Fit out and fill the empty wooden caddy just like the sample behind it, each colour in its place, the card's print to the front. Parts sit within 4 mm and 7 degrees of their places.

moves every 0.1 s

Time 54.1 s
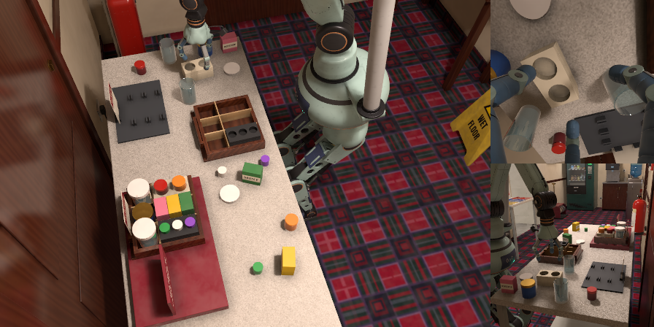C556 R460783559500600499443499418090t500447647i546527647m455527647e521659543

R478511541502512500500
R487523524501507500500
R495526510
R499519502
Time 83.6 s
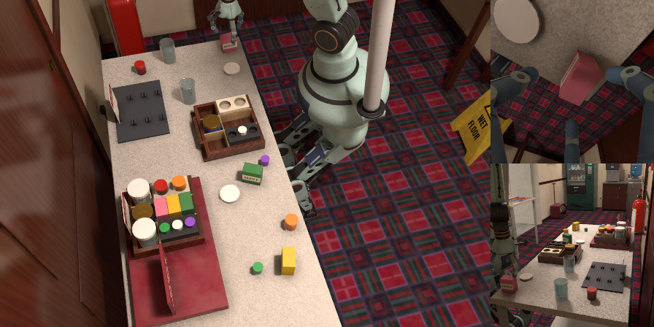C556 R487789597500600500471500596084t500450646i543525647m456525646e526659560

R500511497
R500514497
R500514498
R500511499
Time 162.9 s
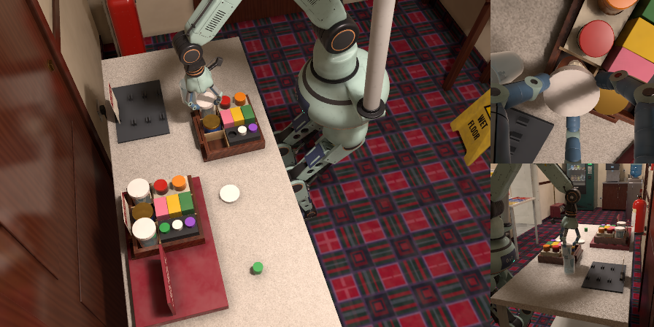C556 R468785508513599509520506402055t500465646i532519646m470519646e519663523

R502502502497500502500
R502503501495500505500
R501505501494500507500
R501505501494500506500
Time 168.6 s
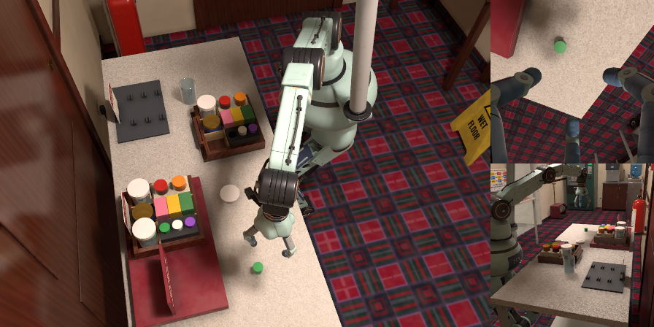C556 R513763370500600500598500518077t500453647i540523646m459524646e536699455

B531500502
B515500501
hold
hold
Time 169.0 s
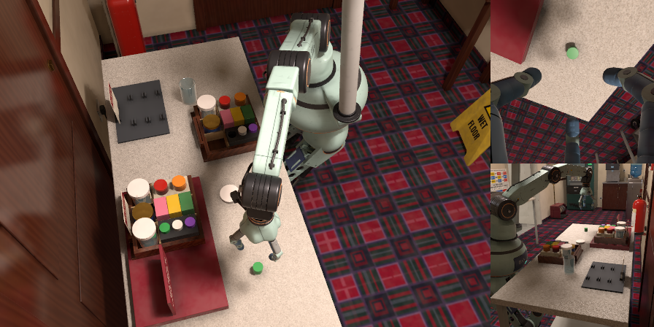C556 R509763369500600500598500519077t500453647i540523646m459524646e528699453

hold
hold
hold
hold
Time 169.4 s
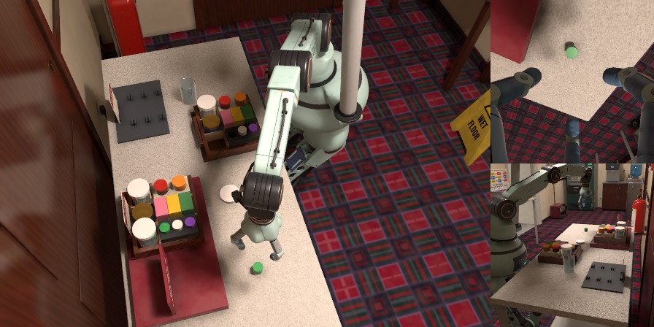C556 R509762369500600500598500518077t500453647i540523646m459524646e528699454

R501500500
hold
hold
R500509500t500505500i496498500m504497500
R500520500500498500500t500512500i490494500m510494500
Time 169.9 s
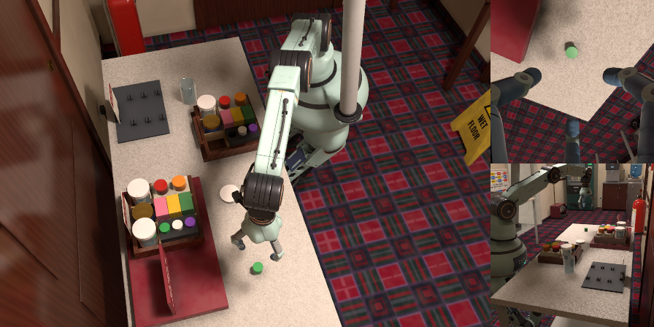C556 R509764369500600500598500519077t500454647i540523646m460523646e528699453

R499535501500493500500t500512500i490494500m510494500
R498546501500488500500t500512500i490494500m510494500
R498551501500485500500t500503500i498499500m503499500
R498551501499485500500t500506498i493496498m507496498
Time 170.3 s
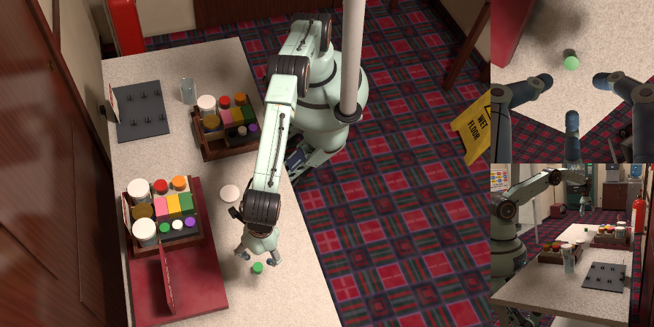C556 R508783370500600501594500534051t500468647i529517646m470517646e527703452

R499541501499490500500t500501500i499500500m501500500
R500530500500495500500t500505499i495497499m505497499
R500519500t500501501i499499501m501499501
R500512500t500502500i498499500m502498500
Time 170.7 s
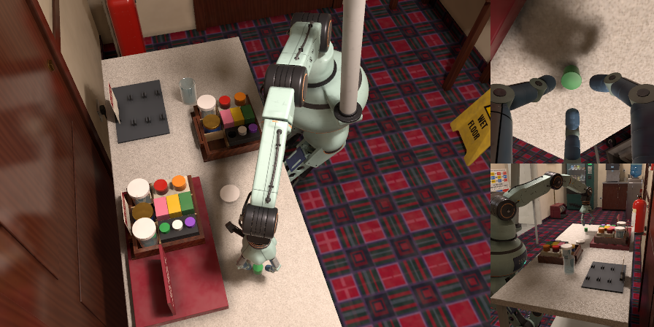C556 R508796370500600501590499543045t500470646i527515646m473516646e526709450

R500504500t500499501i501501501m499501501
R500501500i500500501m500500501
Rt500499500
hold
R500501500
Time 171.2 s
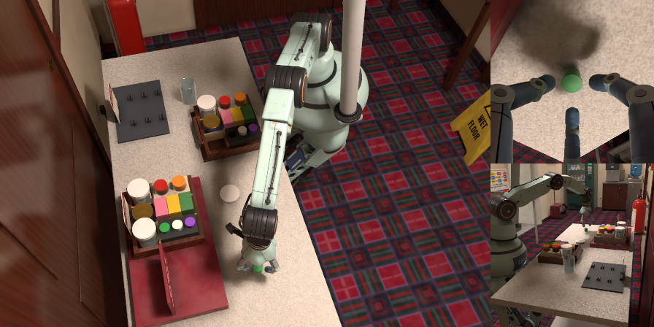C556 R508798370500600500590500543044t500470646i526515647m474515647e526709450

R500508500500499500500
R499516500
R499516500
R500511500499500500500
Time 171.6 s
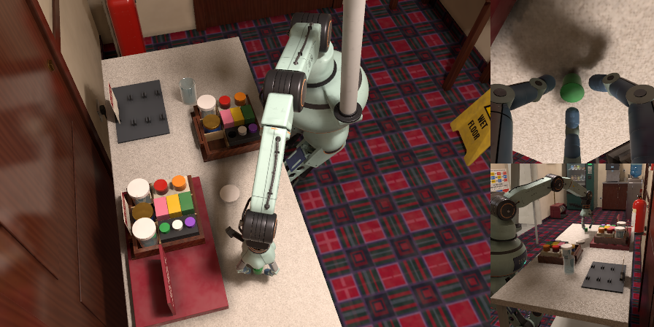C556 R508804370500600500590500544044t500470646i526515647m474515647e526712449

R500506501
hold
hold
hold
R500500499
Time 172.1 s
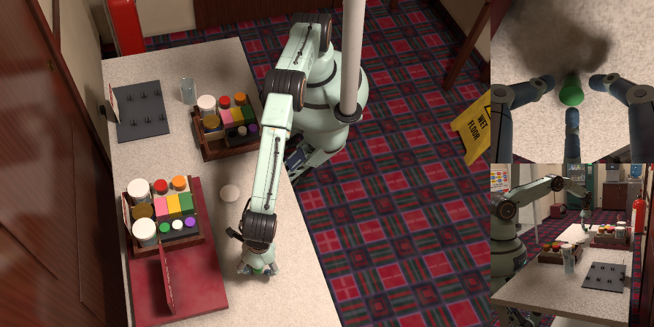C556 R508805370500600500590500544044t500470646i526515647m474515647e525712449

R500501499
hold
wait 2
Rt500511500i489494500m511494500
hold
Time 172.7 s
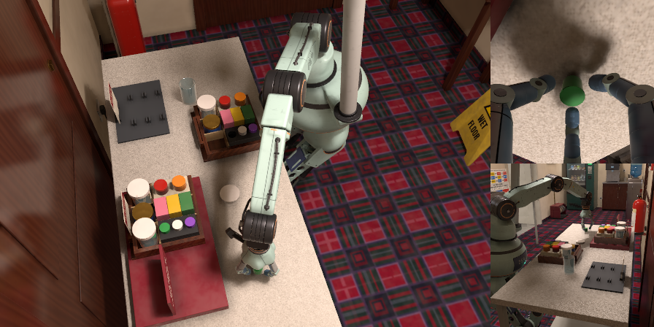C556 R508805370500600500590500544041t500472647i525514647m475514647e526712449

Rt500511500
Rt500504499i494497498m506496498
Rt500505497i491495495m509495495
Rt500508496i488493493m512493493
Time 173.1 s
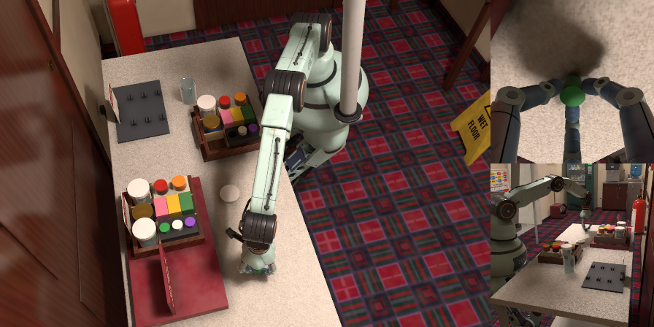C556 R508805370500600500590500544024t500480646i517510647m483510647e526712449

R500494500i489494494m511494494
R500484500t500507497i490495495
R501477500
R500477500
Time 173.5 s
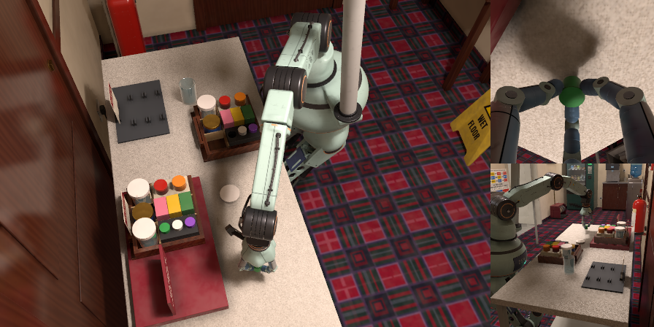C556 R508799370500600499590500544022t500480646i517509646m483509646e526709450

R500485500
R500493499
hold
hold
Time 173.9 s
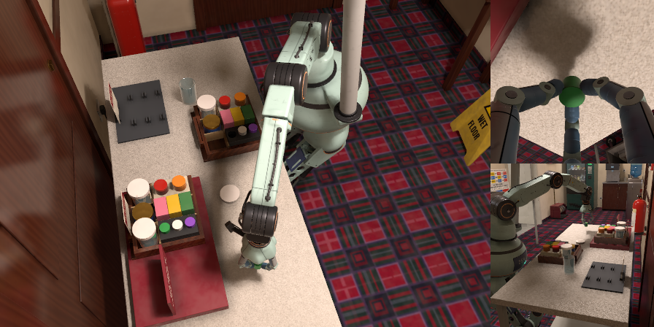C556 R508795369500600499590500544022t500481646i517509646m483509646e526707451

hold
R498499511
R495497525
R491494543501503501500
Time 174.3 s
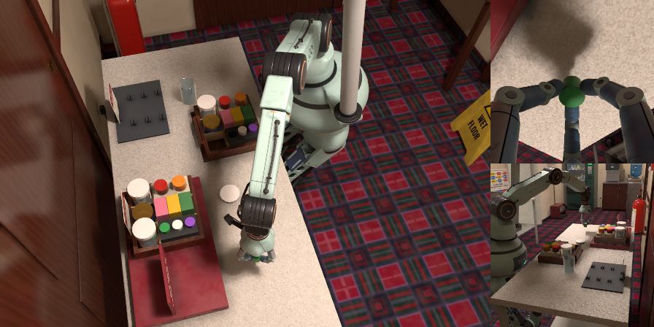C556 R507795377500600500590500544022t500481646i517509646m483509646e525701454

R489494557502506501500
R488493562502508501500
R488493563503510501500
R488493562503510501500
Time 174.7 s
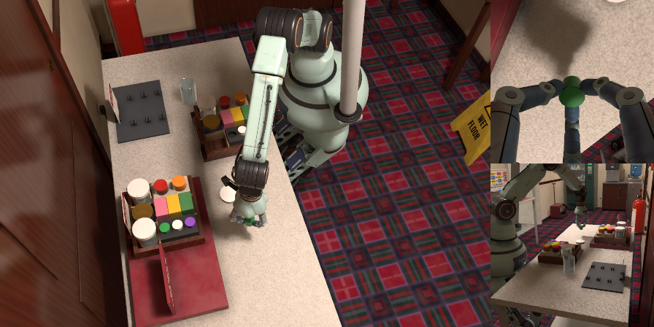C556 R502792404498600502595501532022t500481646i517509646m484509646e521680469

R488493562503510502500
R488493563503510502500
R487494564503511502500
R487494564504511502500
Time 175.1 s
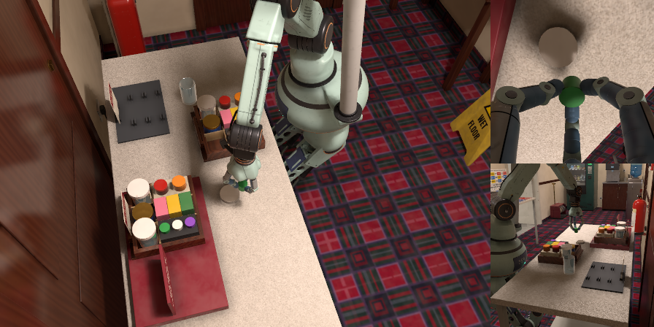C556 R497789433496600505599503517022t500481646i516509646m484509646e520667485

R487493563504510502500
R487493562503510502500
R487493563503510502500
R487493562503510502500
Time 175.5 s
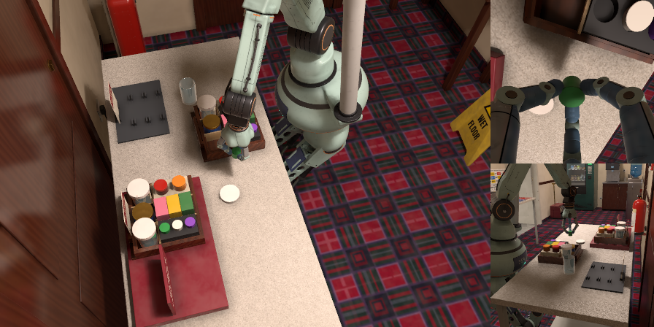C556 R493787457495599509600505504022t500481646i516509646m484509646e520657501

R487494561503509502500
R490499551502506502500
R492503540502504501500
R495508522
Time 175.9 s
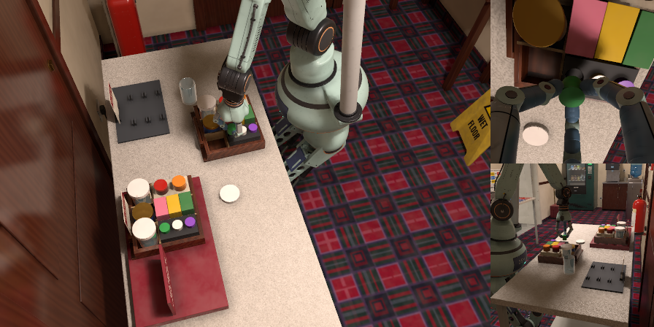C556 R490786481494599512600507494022t500481646i516509646m484509646e522653513

R498510506
R499507500
hold
hold
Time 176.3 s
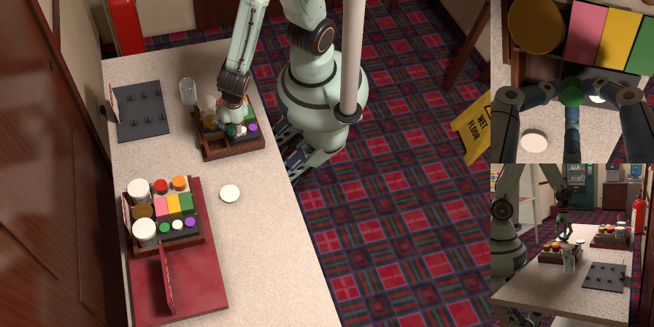C556 R489789481494599512600507494022t500481646i516509646m484509646e520654511

R501501499
R502502498499500500500
R502504498
R501504499
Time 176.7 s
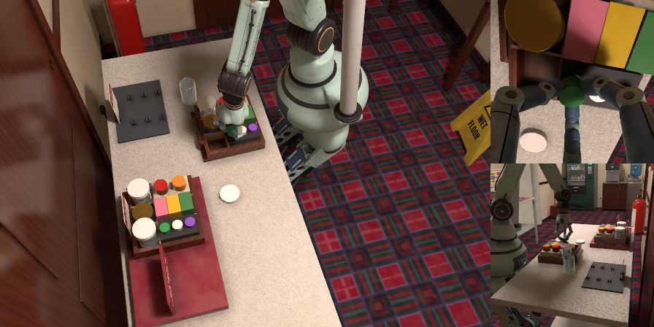C556 R490790480494599512600507494022t500481646i516509646m484509646e520654511

R501503499
R501502499499500500500
R500503501496500499500
R499504502494500497500
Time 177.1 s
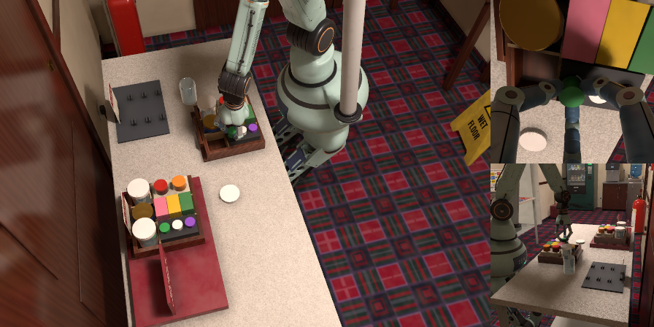C556 R490791480495600508600506494022t500480646i516509646m484509646e519654511

R498506503493500496500t500508497i491495496m509495496
R498507503493500497500
R499506502496500498500
R500505501
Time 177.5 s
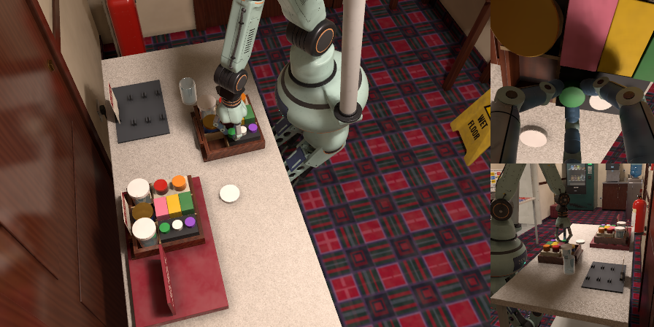C556 R490794481499600500600501493022t500481646i517509646m484510646e517655512

R500503500
R500502500
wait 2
Rt500504498i495498498m505497498
Rt500501500i499500500m501500500
Rt500498500i502501500m498501500
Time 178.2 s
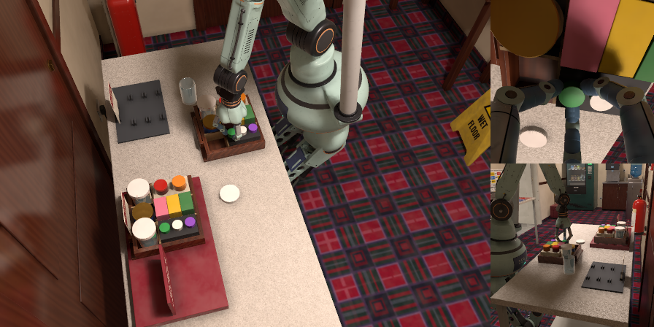C556 R490794481499600500600501493023t500480646i517509646m483510646e517655512

Rt500496500i504502500m496502500
Rt500493500i507504500m493504500
Rt500493500i508505501m492505501
Rt500496500i509506501m491505501
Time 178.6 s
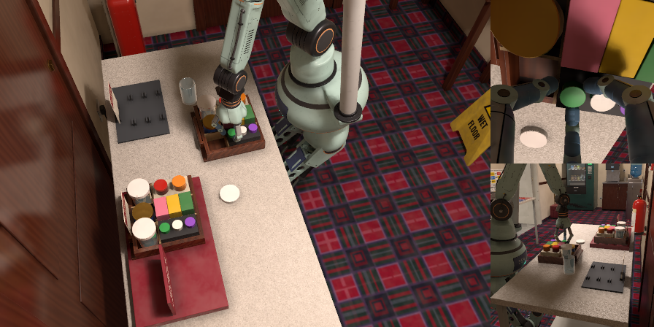C556 R490794481499600500600501493035t500473646i521512645m479512645e517655512

Rm492505501
R501497500i507504501m493504501
R501489500i505503502
R495478506500502500500i500500501m500500501
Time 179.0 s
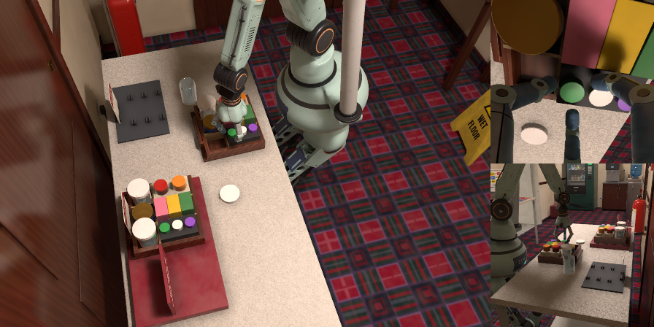C556 R490791481499600500600501493046t500472646i528516647m472516646e518654513

R487466517500505500500i497498500m503498500
R477467530500510500500
R466479542500517500500i497498500m503498500
R460489548500521500500
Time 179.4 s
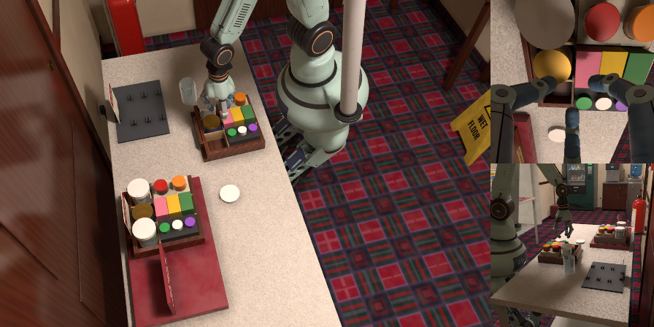C556 R481780493499600500598501478041t500472646i525514647m475515647e525649524

R458493551501523500500
R459493551501523500500
R459493552501523500500
R460494551501523500500
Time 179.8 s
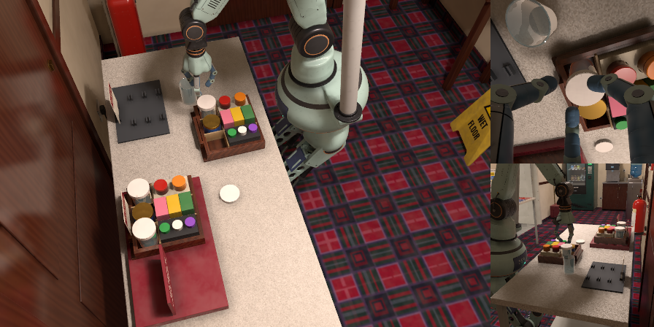C556 R461776518500600499582500443040t500472646i524514647m476514647e521650528

R459494552501523500500
R466504543501519500500
R478520528502512500500
R489526513502506500500
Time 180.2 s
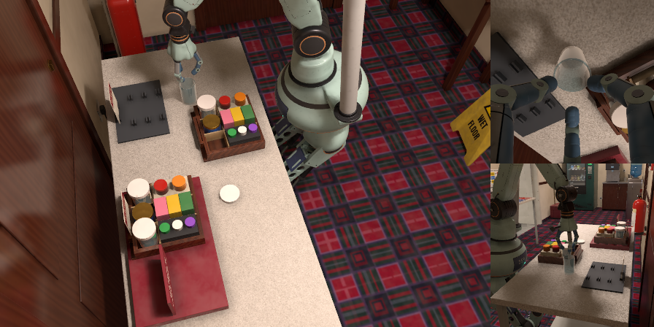C556 R450780534501600500566499425040t500472646i524514647m476514647e511655532

R496520504
R500511501
R501505500500500501500
hold
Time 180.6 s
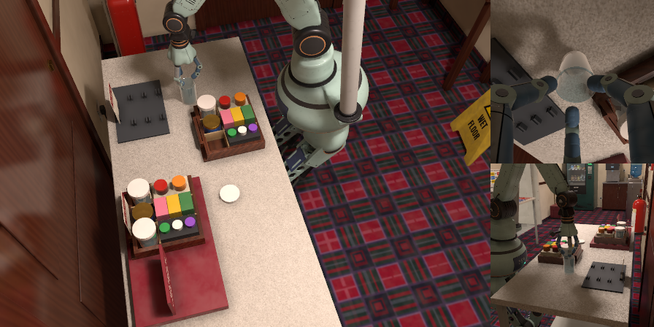C556 R449785534500600500566500424040t500472646i524514647m476514647e506657532

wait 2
Rt500488501i511506500m490506500
R499501500t500483501i515509500m485509500
R499502500
R500502500
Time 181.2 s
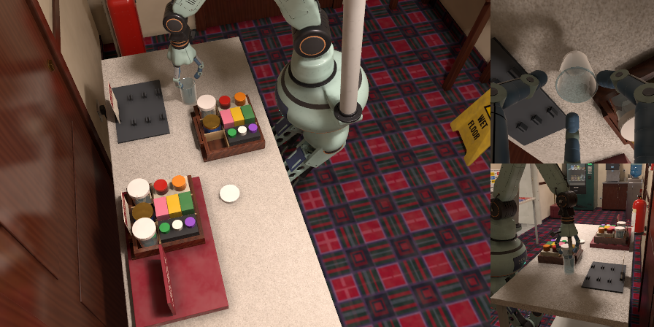C556 R449785534500600500566500424067t500458647i536521647m464521647e506657532

R502505497
R503509495
R503514496
R501516498
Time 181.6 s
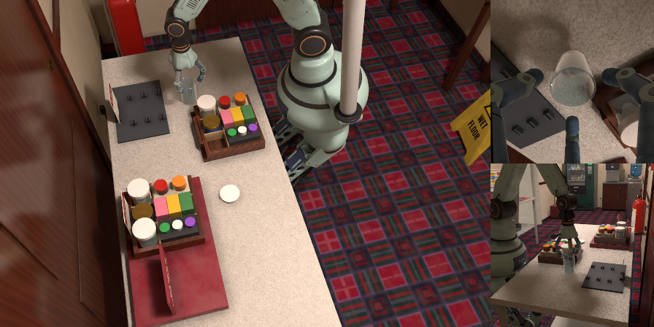C556 R450789533500600500566500424074t500456647i539523647m461523647e504658532

R500513499
R500508500
R501504500
hold
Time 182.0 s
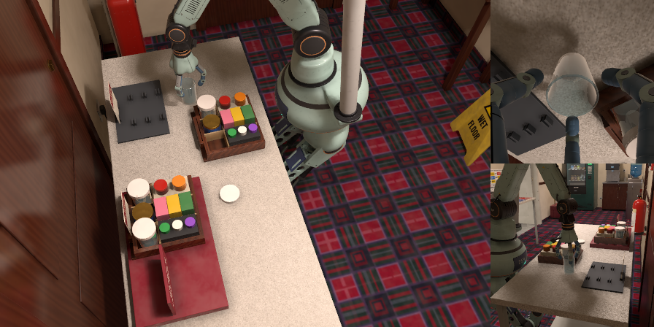C556 R450793533500600500566500424074t500456647i539523647m461523647e501660531

R500500500
hold
Rt500507500i495497500m505497500
Rt500513500i489494500m510494500
Rm510494500
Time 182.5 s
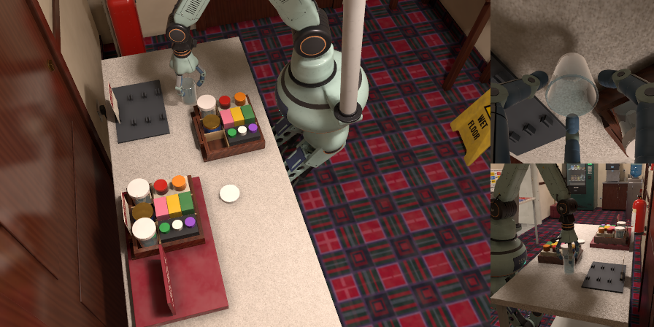C556 R450793533500600500566500424060t500464647i533519647m466519647e501660531

Rt500506500i495497500m506497500
Rt500500499m505497500
Rt500505498i495496498m504498499
Rt500511497i488492496m510494497
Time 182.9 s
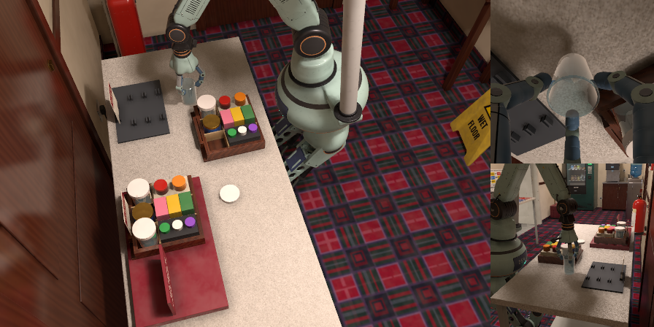C556 R450793533500600500566500424053t500466647i531518647m471517647e501660531

Rt500516495i482489493m515491494
R500498500t500516495i482489493m516490493
R500488500i482489493
R500479500
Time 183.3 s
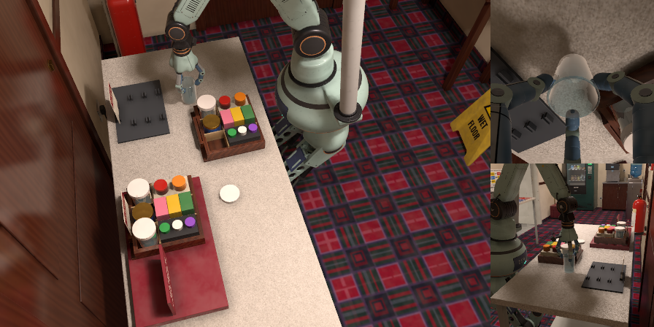C556 R450790533500600500566500424051t500468646i530517646m472517646e502659531

R500476500m515491494
R500480500
R500488500
hold
